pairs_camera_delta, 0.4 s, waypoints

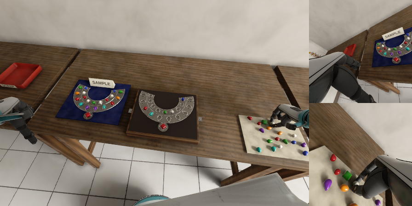R 524 84 653, 0 59 81, 14 -80 58, 3, tips 15 33 124, 16 58 125, 6 43 72. L -372 63 445, -1 59 81, 53 69 -50, 96, tips 15 12 123, 21 -106 124, 4 -106 125. Base. Head -12 53. Camera 593, 0 -60 -80

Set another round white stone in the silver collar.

R: position x=+0 y=-4 z=-5 grip=-3 thumb thumb_x=+0 thumb_y=+1 thumb_z=+0 index index_x=+0 index_y=-2 index_z=+0 middle middle_x=+0 middle_y=+0 middle_z=+0 | L: position x=+0 y=+0 z=+0 | base forward=+0 left=+0 turn_left=+0.0
